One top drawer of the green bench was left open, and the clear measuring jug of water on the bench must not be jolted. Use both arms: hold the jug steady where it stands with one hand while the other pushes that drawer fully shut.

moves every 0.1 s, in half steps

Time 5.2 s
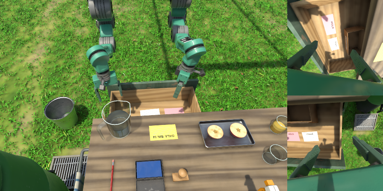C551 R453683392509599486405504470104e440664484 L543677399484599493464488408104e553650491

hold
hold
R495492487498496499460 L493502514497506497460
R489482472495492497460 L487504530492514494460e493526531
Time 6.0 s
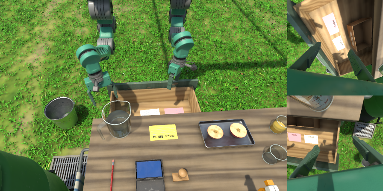C551 R448675379515597481409505459104e439661475 L536679412492599485443483419080e551659503

R474456434488482495500 L466510566486534485460
R474456436488482495500 L465510566486534485460
R474456434488482495460 L465510568486536485460
R474456434488482495460 L465510566486534485460
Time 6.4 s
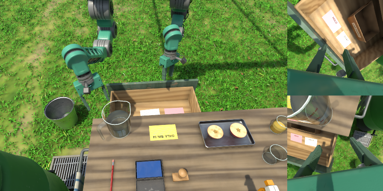C551 R444668368520595477414506449087e437656464 L531680423497597477427483434049e551666517

R474456434488480495460 L465510566486534485460
R474456436488482495460 L464512564486534485460
R474456436488482495461 L462516565486534485500
R474456436488482495500 L461522561486534485500
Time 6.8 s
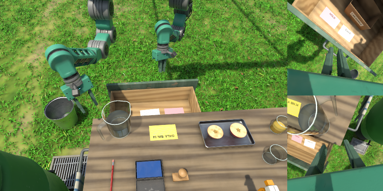C551 R438658354528592473423505436047e433650453 L523683437501594466411486456008e556672530

R478456435488482493500 L461532553486534485500
R486456431488482495500 L460544540486534485500
R500462430488482495500 L463558525486534485500
R516468430488482495500 L468566512486534485500
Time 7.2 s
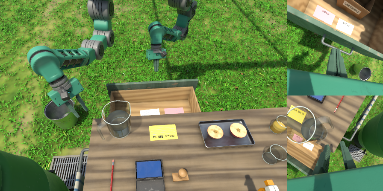C551 R436650341535589471432503427031e429642442 L516692444502590457403492479000e564676539

R535482440488482495500 L473566500487532487500
R546490452490484494500 L477560497487528489500
R543498467493488496500 L483548496489522490500
R534500477495492497500 L487532499492516494500
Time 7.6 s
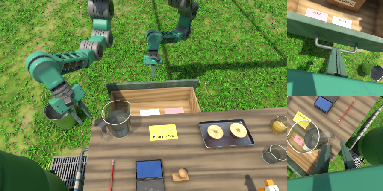C551 R443648333540587470439501421031e430638435 L512701444501587450400499495000e570678543

R518502488496496499500 L491516498
L498506500
L500502500500500500500
R500500500
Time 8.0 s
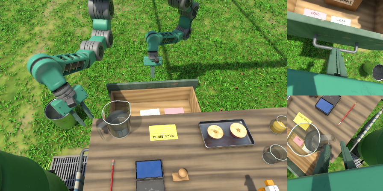C551 R445648332541586469440500420031e431638434 L511704444500586448400500499000e571678543

hold
R504510501 L500500498
R507526504 L499504494
R514546505 L497508488
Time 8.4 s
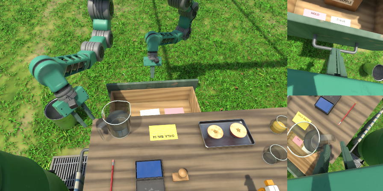C551 R446651332541586469440500420031e431640435 L511704443500586448400500499000e571679543

R520556499 L498512484498500500500
R525562492 L497514480
R528562487500498500500 L497516480496500499500
R525556484 L497516478
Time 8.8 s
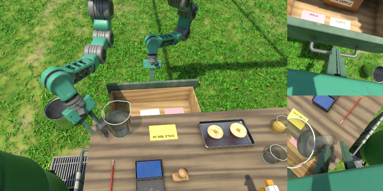C551 R451663331541586470441500419031e433645436 L510707439501585447400500499000e569680542

R523550484 L495516481
R520538487500500498478 L496512483498500500500
R514528490 L497510486
R509518494 L500506492498500500500
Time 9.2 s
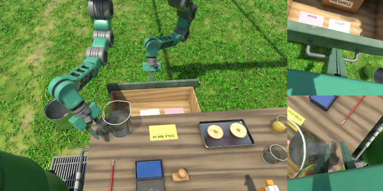C551 R454670328542586470441500419031e434649436 L510709436501584446400500499000e567681541

hold
hold
hold
hold
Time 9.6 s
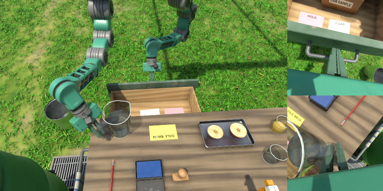C551 R454670328542585469441500419011e434650436 L510709436501584446400500499000e567681541

hold
hold
R498500500499500502497
R498500500499498502497
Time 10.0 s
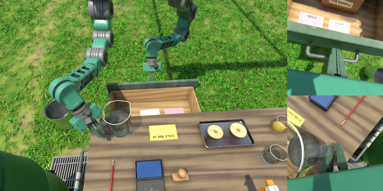C551 R454670328542585470441501420011e434649435 L510709436501584446400500499000e567681541

R498500500499498502497 L499502502
R498502500500498502497
R498500500499500502497
R498500500499500502497
